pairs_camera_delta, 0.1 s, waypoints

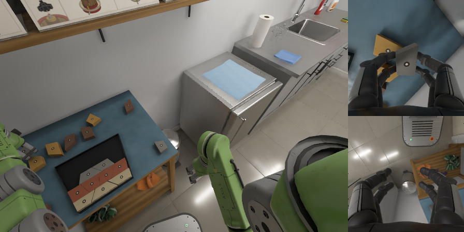R 116 245 649, 0 62 78, -96 22 -17, 60, tips 18 -38 146, 18 38 147, -18 38 147, -18 -38 147. L -682 163 706, -17 56 81, -91 -40 9, 38, tips 19 27 146, 18 -27 146, -18 -27 146, -18 27 146. Base. Camera 727, 0 -62 -79

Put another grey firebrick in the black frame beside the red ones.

R: position x=+1 y=+0 z=+0 rotation rx=+0.1 ry=-0.1 rz=+0.0 grip=-1 thumb thumb_x=+0 thumb_y=+0 thumb_z=+0 index index_x=+0 index_y=-1 index_z=+0 middle middle_x=+0 middle_y=-1 middle_z=+0 ring ring_x=+0 ring_y=+1 ring_z=+0 | L: position x=+60 y=-4 z=-1 rotation rx=+0.0 ry=+3.1 rz=+4.0 grip=-15 thumb thumb_x=+0 thumb_y=-22 thumb_z=-8 index index_x=+0 index_y=+33 index_z=-13 middle middle_x=+0 middle_y=+33 middle_z=-13 ring ring_x=+0 ring_y=-31 ring_z=-12 | base forward=+0 left=+0 turn_left=+0.1
